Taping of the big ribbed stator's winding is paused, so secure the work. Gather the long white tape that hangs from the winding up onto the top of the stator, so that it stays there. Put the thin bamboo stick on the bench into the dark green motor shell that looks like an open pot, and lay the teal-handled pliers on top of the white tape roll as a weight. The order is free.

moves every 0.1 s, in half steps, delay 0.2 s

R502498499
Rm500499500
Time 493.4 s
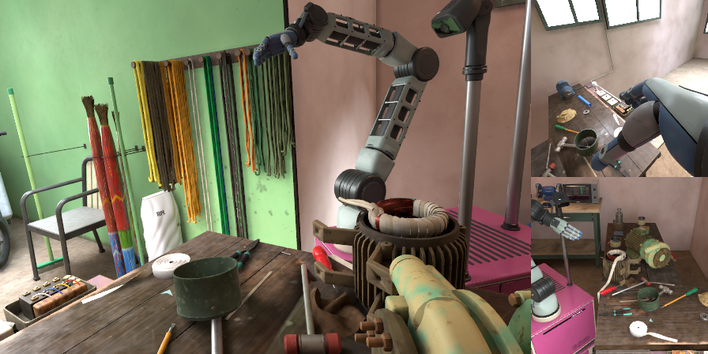C514 R509478490493562422400491502080t513490603i518589604m503590605r489590602l476588586e631489558

Ri498500500m500484499r500491501l500498501
Ri496500500m500463488r500464495l502480506
Ri496500500m501453468r502447473l505455497
Ri497500500m502465463r502458456l506449473
Rm501485474r502481463l503469461
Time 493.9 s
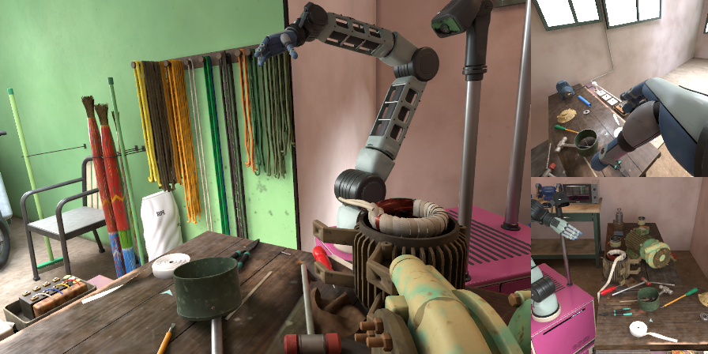C514 R509478490493562422400491502072t513490603i515589604m503561599r489564601l478575591e631489558

Rr501497482l501490471
Rm500499495r500500496l500500487
R502500499t500501500m500500496r500500496l501500495
R497512495504494507500t500505501i500496501
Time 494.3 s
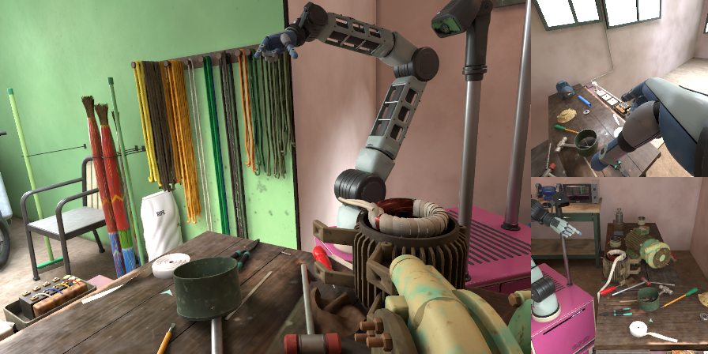C514 R509478490493562422400491502060t513489603i513589604m505537566r492533559l482532554e631489558

R489532488508486516500t500507501
R481552479514478524500t500508501i500494501
R475568471520470533500t500506501i500494501
R473578467520466537500t500515501i500483502m501500498r500500498l500500498
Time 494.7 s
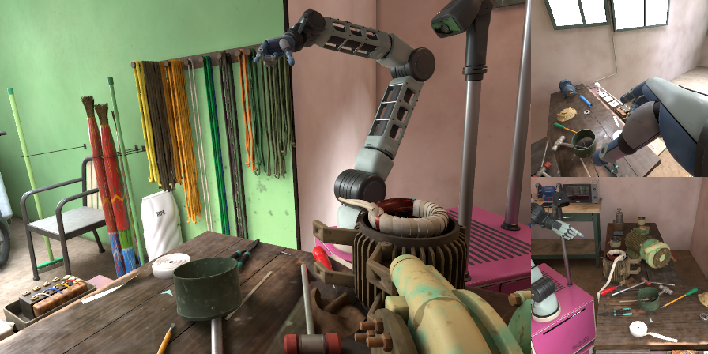C514 R507483489494565425402483494053t513495604i513585605m505537563r492533556l482533550e629489562

R472580466521466539500t500505501i500495501m500500499r500500499l500501500
R473578467521466539500t500512500i500489500m500500498r500501498l500501499
R474576469520464537500t500493499i500507499m500500501r500500501l500500501
R474576469520462537500r500500501
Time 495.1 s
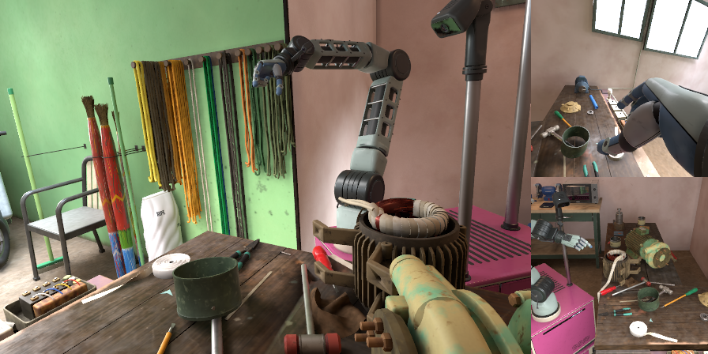C514 R501500482492575434415461466036t513506606i513573607m505537561r492533555l482533549e615488577

R475572471519464535500i500508499
R475570471518462534500
R477566472518460534500
R477568472518458534500
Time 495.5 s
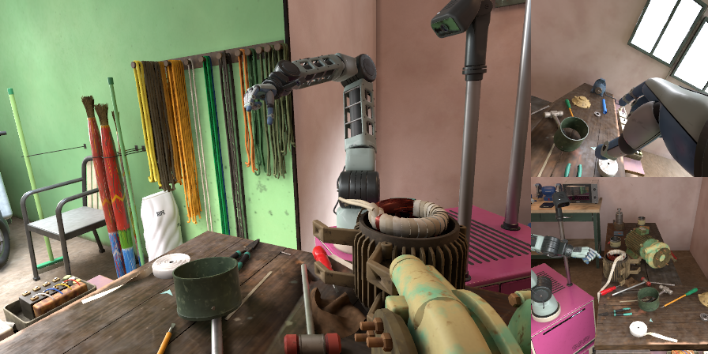C514 R495516476488581442441447439045t513500605i513579606m505537562r492534555l482533550e590490593

R477566472517458532500
R477566472516456530500
R479564473516456530500
R479564473517454529500
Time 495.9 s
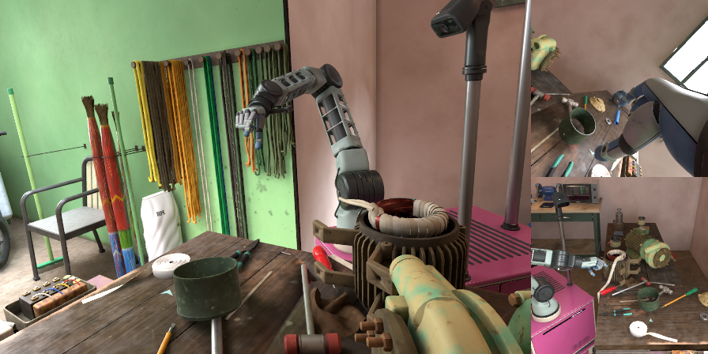C514 R489532470485584448477446419046t513499605i513579606m505537562r492534555l482533550e559496603

R479560476516454528500
R479560476515454529500e398536482
R479562476515454529500
R479566476516454528500
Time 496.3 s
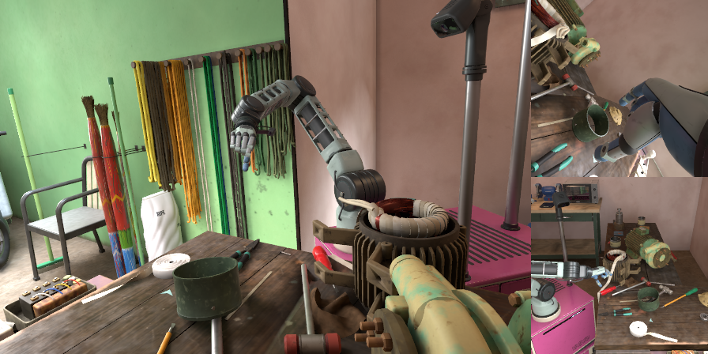C514 R484546465483587453518456412046t513499605i513579606m505537562r492534555l482533550e533505603

R479566476515454526500
R479570476515454526500
R480576477515454526500
R480582477513452527500
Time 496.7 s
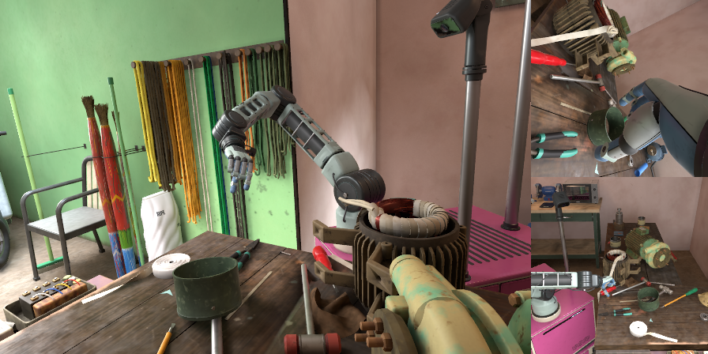C514 R479561460481588456555472421046t513499605i513579606m505537562r492534555l482533550e512513597

R481592479512452525500
R485588481512460521500
R488574486510468518500
R493548490506478513500
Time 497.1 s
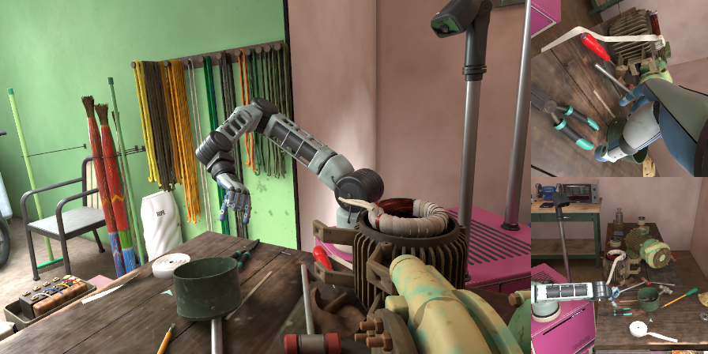C514 R474581455480588457583492445046t513499605i513579606m505537562r492534555l482533550e494523587

R498520497503490505500
R502502499
R502496499500500500500
hold
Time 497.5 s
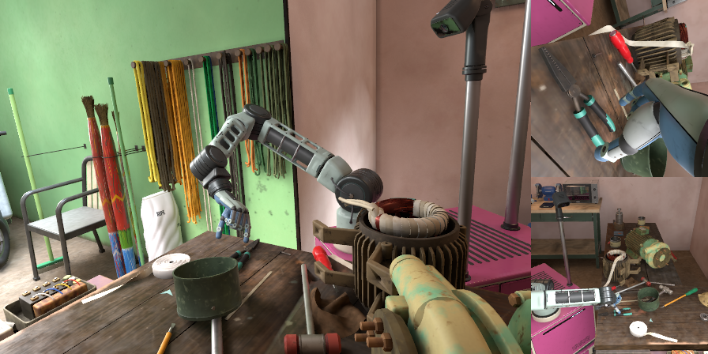C514 R472590454480588458590500456046t513499605i513579606m505537562r492534555l482533550e487528581

R502506496
R506522491500502500500
R508534487500504500500
R509538484500504500500
R508530487
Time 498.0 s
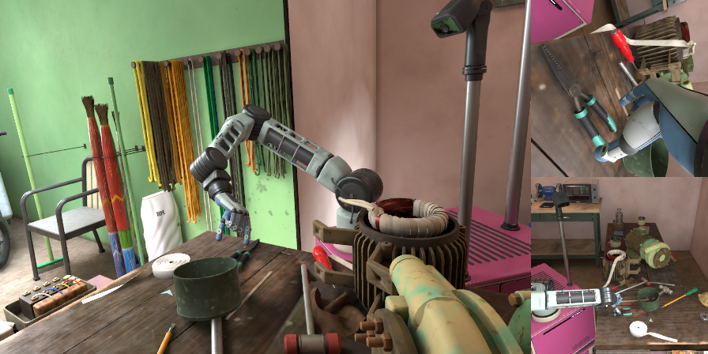C514 R473592453479588458590500456046t513499605i513579606m505537562r492534555l482533550e486528580

R506512494500502500500
R502500499
Re503492498
hold
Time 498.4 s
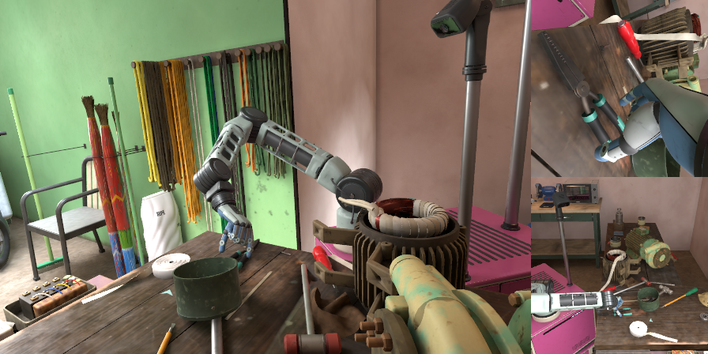C514 R474598451479588458589500454046t513499605i513579606m505537562r492534555l482533550e484530578

hold
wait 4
R503496498
hold
R503498501
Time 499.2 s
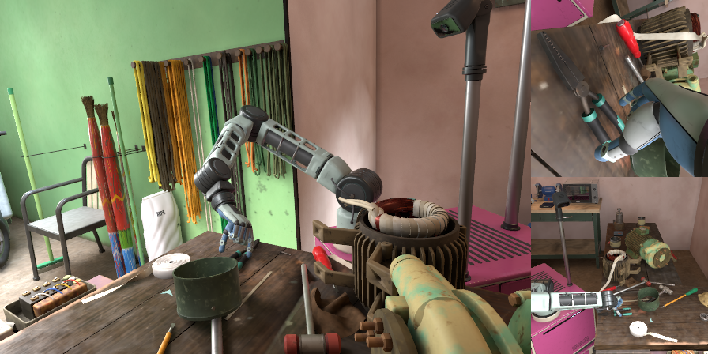C514 R474598451479588458589500454046t513499605i513579606m505537562r492534555l482533550e485529578

hold
hold
R502502499
R502508499
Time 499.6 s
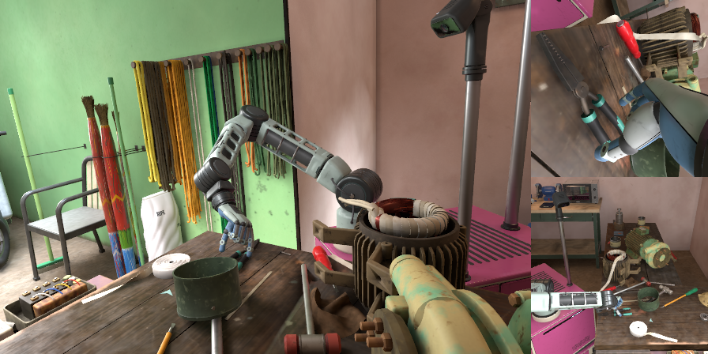C514 R474598451479588458589500454046t513499605i513579606m505537562r492534555l482533550e485528578

R502510499
R502510499
R502510499
R502510499
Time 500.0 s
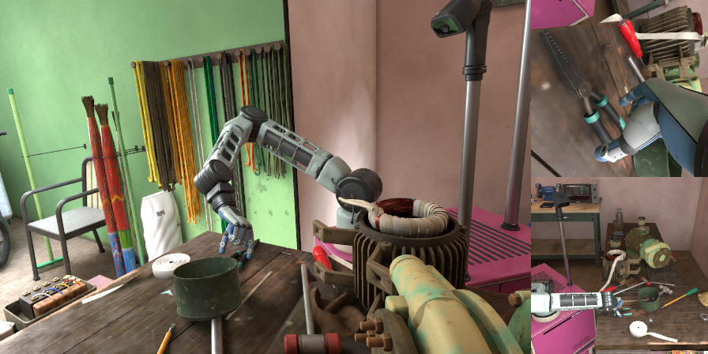C514 R474599451479588458589500454046t513499605i513579606m505537562r492534555l482533550e484529578

R502510499
R502508499
R503508501
R503510501
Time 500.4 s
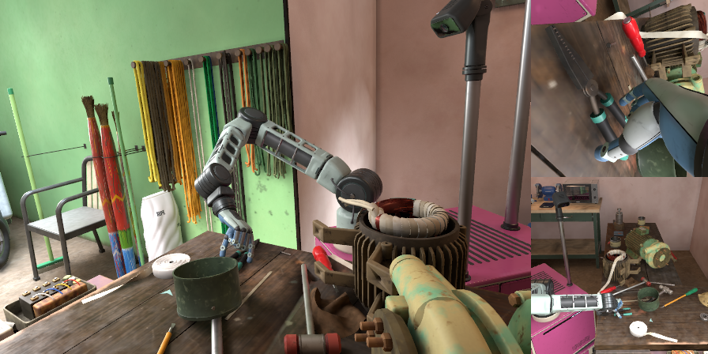C514 R474602451479588458589500454046t513499605i513579606m505537562r492534555l482533550e483530578

R502510499
R502498499
hold
hold
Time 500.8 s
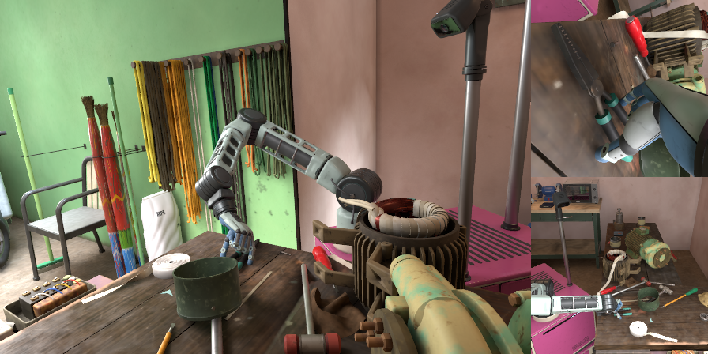C514 R474604451479588458589500454047t512499604i512579605m505537562r492534555l482533550e483531578

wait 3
Rt500505500i500496500
hold
Rt500505500i500496500
Rt501504500i500495500
Rt501504500i500495500
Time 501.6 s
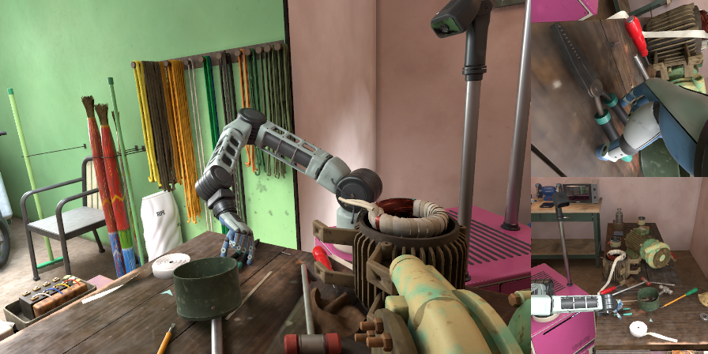C514 R474603451479588458589500454041t512502604i513576605m505537562r492534555l482533550e483531578

Rt501505500i500495500
Ri500495500
Rt500504500i500495500
Rt501504500i501500500
Rt501504500
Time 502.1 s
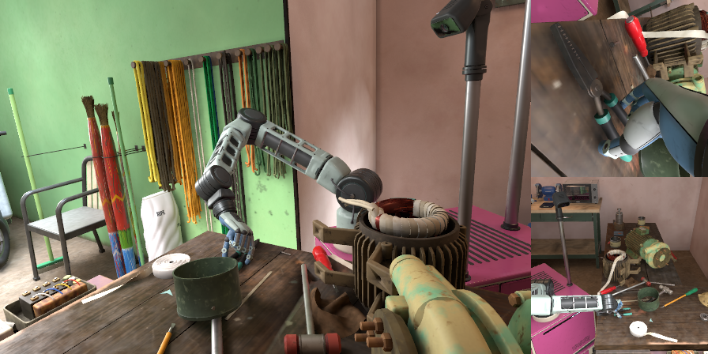C514 R474603451479588458589500454035t512506604i512571605m505537562r492534555l482533550e483531578

Rt501505500
Rt501505500
hold
Rt501505500i500494500
Rt501517498i501482498m500500498r500500498l500500498
Rt503527494i503472494m500500497l501500498
Rt503530492i503471493r500500497
Rt504531491i504470492m500500497l501500498
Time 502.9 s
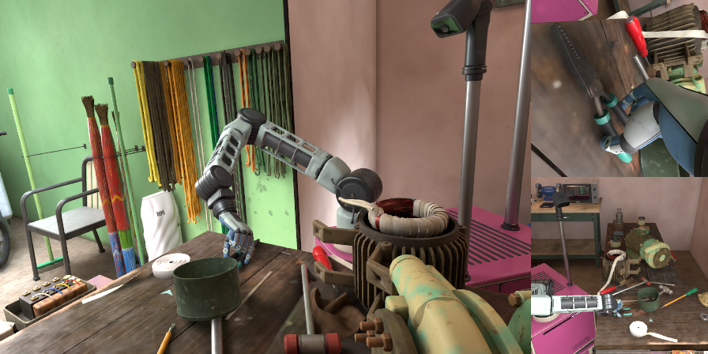C514 R474603451479588458589500454027t512512604i512569605m505537561r492534554l482533549e483531578

Ri503469492r500500498
Rm500500497r500500498l500500498
Ri503469492r500500498l500500498
R500498500
R502490499t503530491m500500498r500500498l500501498
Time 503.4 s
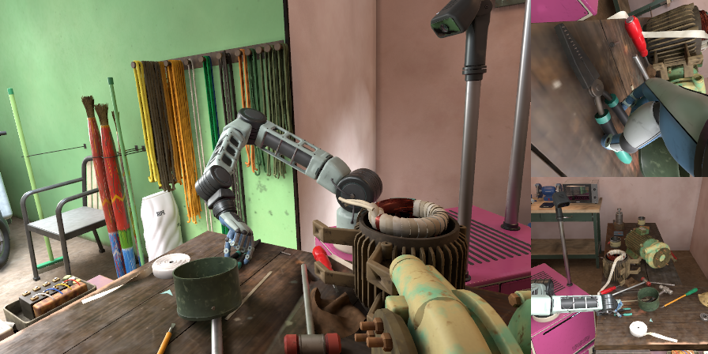C514 R474603451479588458589500454026t512514604i511568605m505537557r492533551l482533546e483531578

R502476499
R502452499t501527492i504472493m500500498r500501498
R496434498t500518496i503480497m500500498l500501499
R473426496498502501500t500515497i502483498m500501498
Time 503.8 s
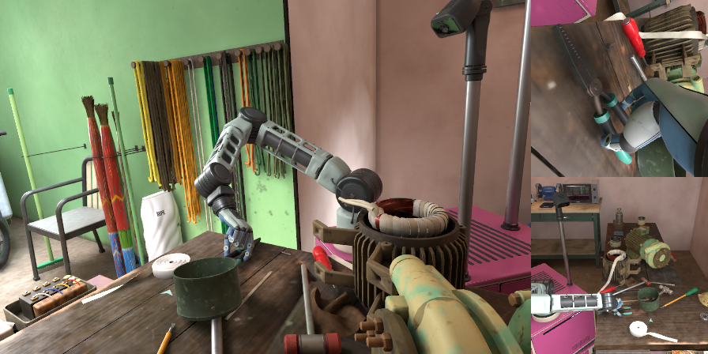C514 R474600451479588458589500454026t513514604i512568605m505537555r492533549l482534544e483530578

R444432492498506501500t501519496i502480497r500501499l500501499
R419458487498510501500t501522495i502477496
R401484485497512502500t501525494i502474494e478512474
R393496485498512504500t501528493i502471493r499501499
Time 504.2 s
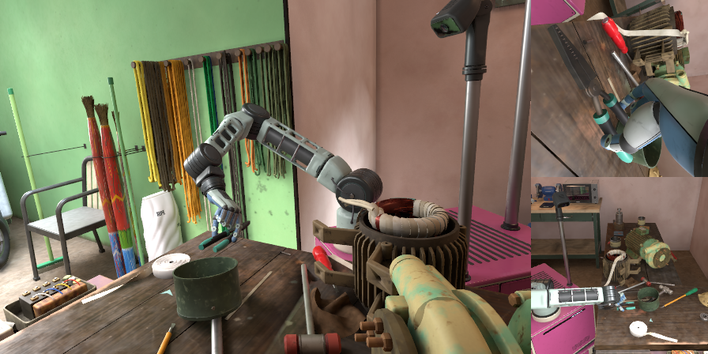C514 R465586449477588458587500451027t512513604i513569605m505538553r492535548l482535543e486527578

R396496486498510504500t502531491i503469491
R396502486495510503500
R406512489497510502500r500501500
R439530493499508503500
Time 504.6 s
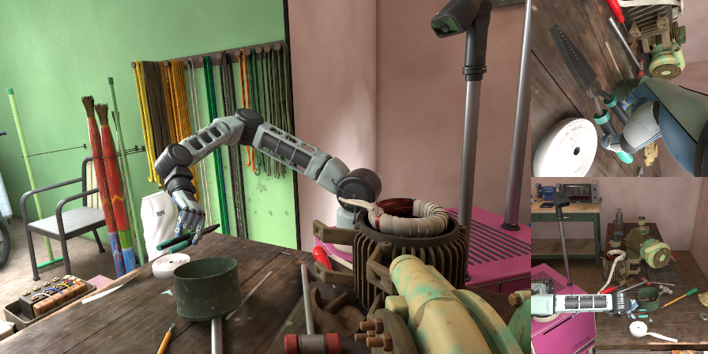C514 R442586446472587458583500444027t512513604i513568605m505538553r491536547l482535543e480531571

R475544495499504503500
R493536497
R500522500
hold
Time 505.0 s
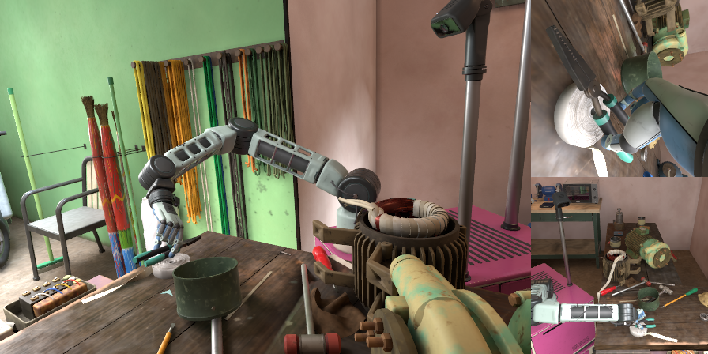C514 R430594445470586459580500441027t512513604i513568605m505538553r491536547l482535543e475538567

hold
R503496498
hold
hold
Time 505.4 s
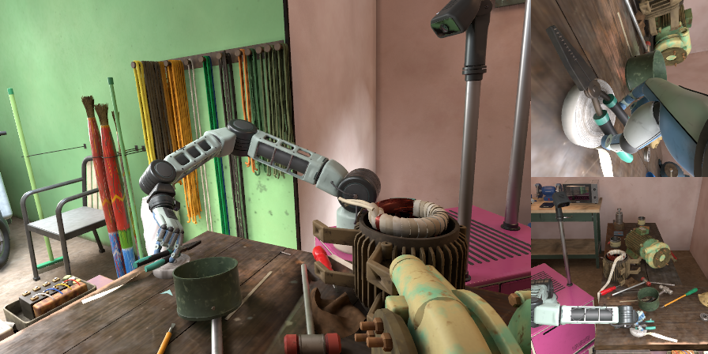C514 R430595445469586459580500441027t512513604i513568605m505538553r491536547l482535543e474540568

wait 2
R503498498
R502502499
R502506499
R502508499
R503508501
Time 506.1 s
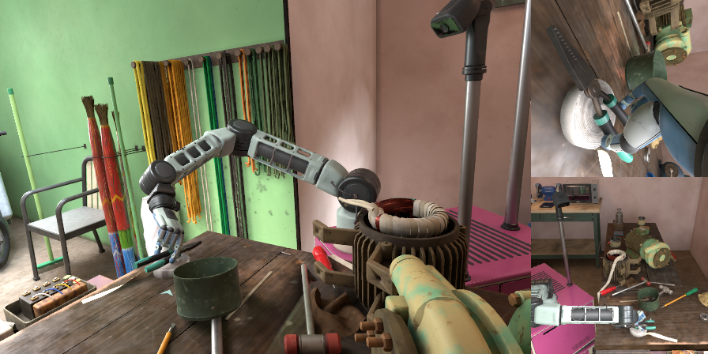C514 R430596444469586459580500441027t512513604i513568605m505538553r491536547l482535543e474540567

R503508501t504531491i503470492e500498500
R502508499
R502496499
hold
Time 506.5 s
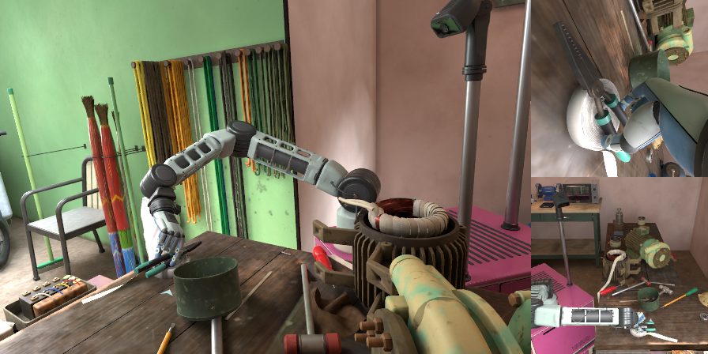C514 R431598445469586458580500441027t512513604i513568605m505538553r491536547l482535543e473541567

hold
hold
hold
hold
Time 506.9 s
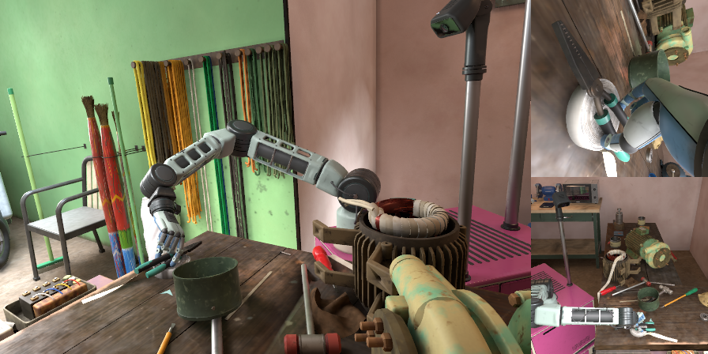C514 R431598444469586459580500441027t513513604i514568605m505538553r491536547l482535543e473540567

Rt502528493i501473494
Rt502525495i501477496
R502498499t501511500i500493501m500499503r500499501
Rt500494502i500511501m500499506r500500503l501499502
Rt500482500i500518499m500500506r500498506
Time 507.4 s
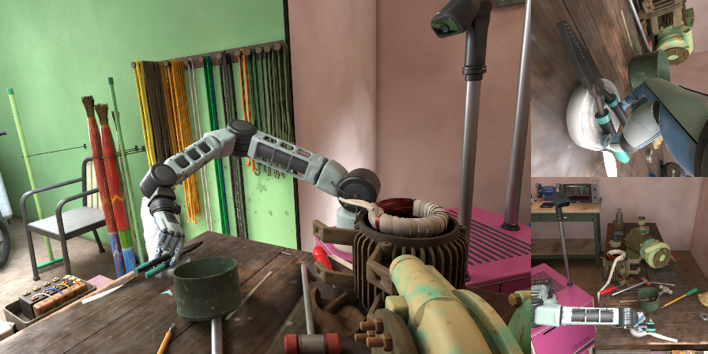C514 R430598444469586459580500441027t513513605i513569606m505538553r491536547l482535543e473540567

Rt500479498m500500505r500498506l501498505
Rt500483497i500511497m500500505l500499505
Rr500499502
Rt500496499r500500502
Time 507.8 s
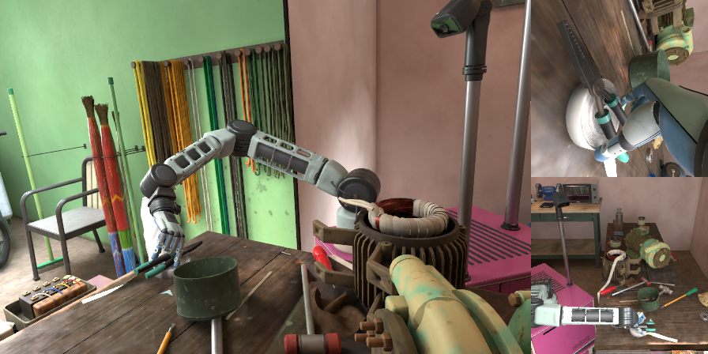C514 R430598444469586459580500441053t513496605i513586605m505537560r492534553l483533547e473540567

Rl500500501
hold
R500494500t500503501i500493501
R502472499502500499500t500509500i500486495
R504446499505498497500t500511496i500484489
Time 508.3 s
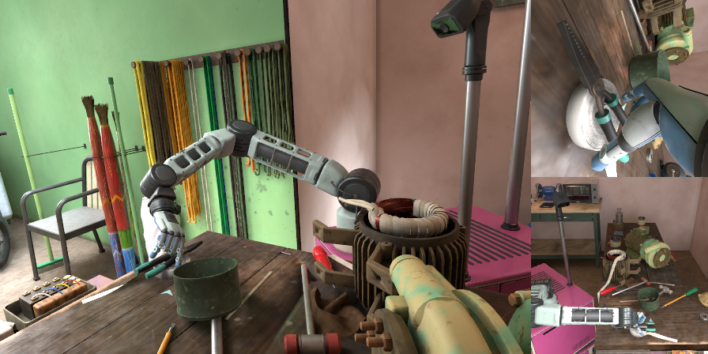C514 R430598444469586459580500441060t512490603i512589604m505537563r492534555l482533550e473540567

R514422495510496493500t500512491i500488488
R526416492513496491500t501511487i501490492
R555440485515496487500t500510490i501490497
R582474478517494486500t500511494i501491499
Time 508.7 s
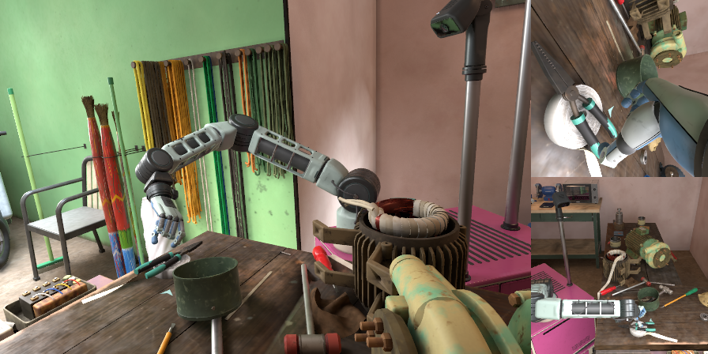C514 R432586444473589463582500442036t513504598i513569593m505537563r492534556l482533550e475535565

R597498473518494488500t501511498
R597508473518494488500t502510499i501495500
R599512474517494486500t500501499i500497499m500500499r500500499
R599514474515494487500t499497500i500498500r500501500e511472466
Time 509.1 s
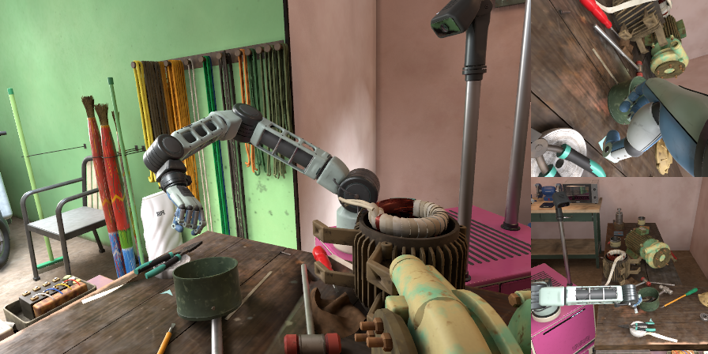C514 R450581440483595474584500445018t514517591i514559591m505537563r492534556l482533550e479526559

R599516474517494489500t500499500r500501500
R597514473518494488500t501503501r500500501
R594514475517494486500t501504500m500500501
R597514476515494487500t500502499i500497499
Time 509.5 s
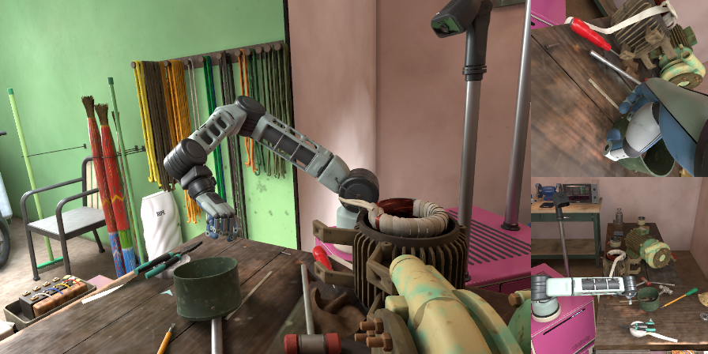C514 R471585435493599486586499449016t514518590i514557591m505537562r492534555l482533550e481520552

R582512478512496489500t500507497i501491497m500500498r500500498l500500499
R564508484512496492500t500501500i500498500m500500499r500500499l500499500e505490468
R535504491507498496500t501506499i501496499m500500498r500500498l500500499e504492481
Rt500498502i499505502m500500502r500500501l500500501
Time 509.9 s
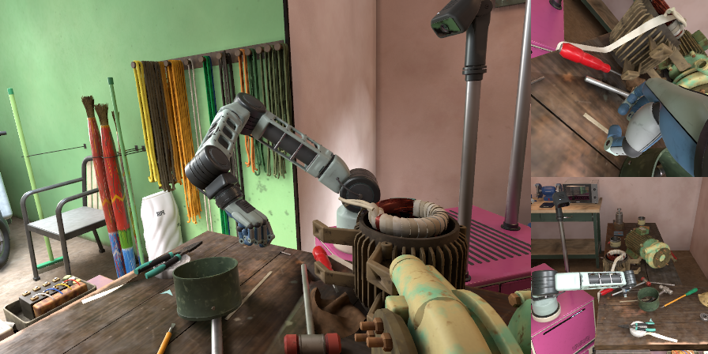C514 R490588431501600496588497452008t514524589i515552590m505537561r492534555l482533549e482517543

Rt500498501
hold
hold
hold
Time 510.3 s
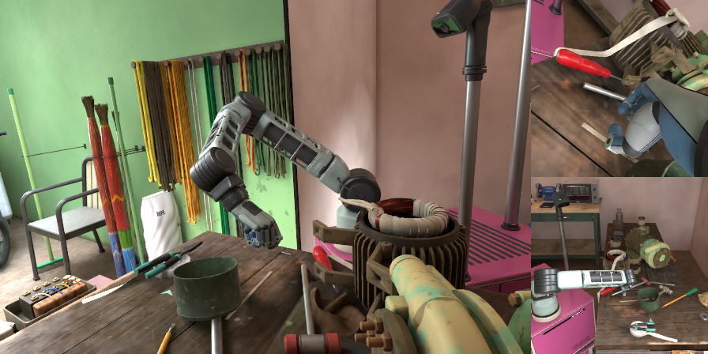C514 R493588430503600498588497452009t514524590i515555591m505537562r492534555l482533550e482516541

R501498502
hold
R501498502
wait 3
R502512499
R502528499
R502542499
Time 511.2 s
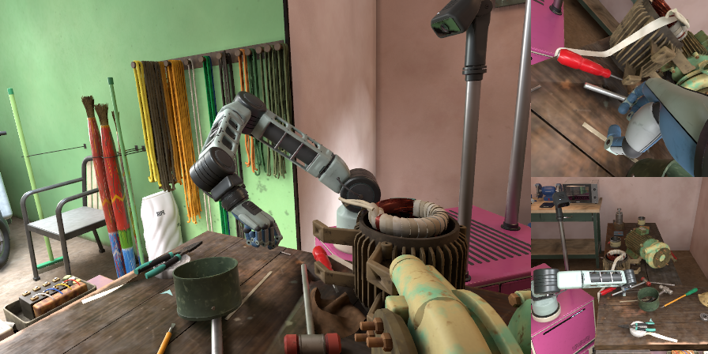C514 R493588430503600498588497452011t514522591i514556592m505537563r492534556l482533550e482516541

R502548499
R502550499
R502548499500498500500
R503536501e490516492
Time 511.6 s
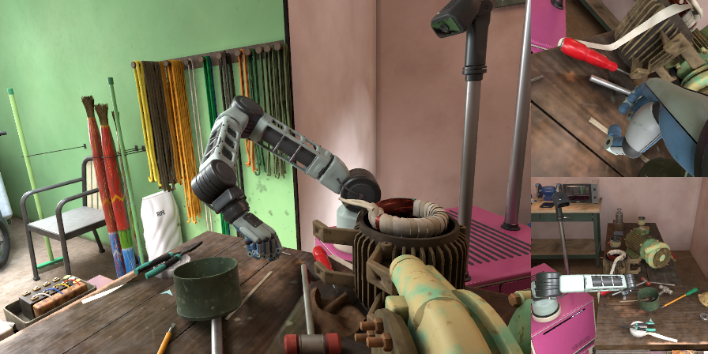C514 R493597430503600498588497452011t514522591i514556592m505537563r492534556l482533550e479520540

R501522502500500500500e495506496
R500508500
hold
hold
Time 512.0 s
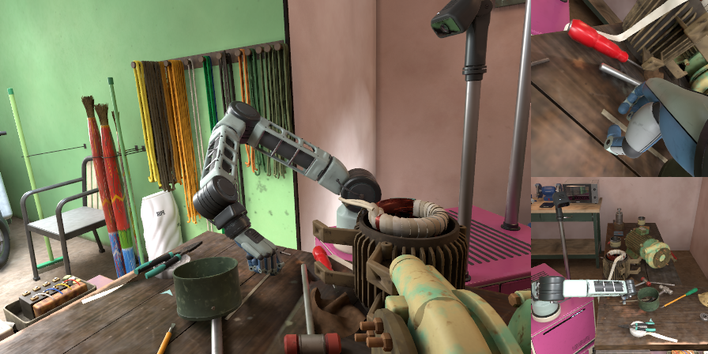C514 R493605430503600498588496453011t514522591i514556592m505537563r492534556l482533550e477524538

hold
R503500501
R503506501
R501508502
R500510500
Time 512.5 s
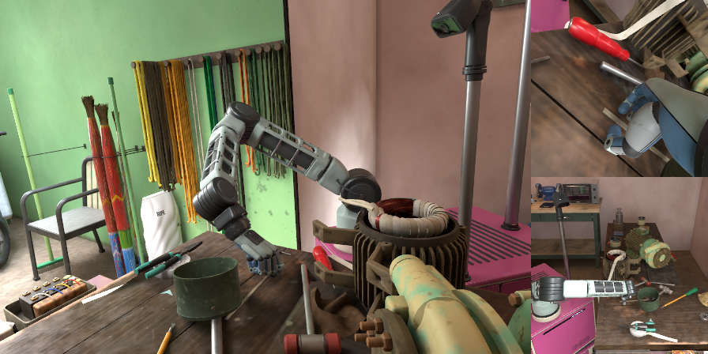C514 R493606430503600498588497453011t514522591i514556592m505537563r492534556l482533550e477524538

R502510499
R503498501
hold
hold
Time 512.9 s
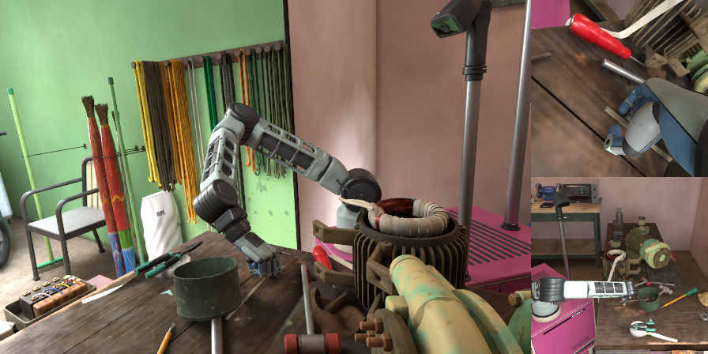C514 R493607430503600498588497453011t515523590i514556591m505537563r492534556l482533550e476525538

R500498500
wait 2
Rt500505500i501495500
R502500499
Ri501495500
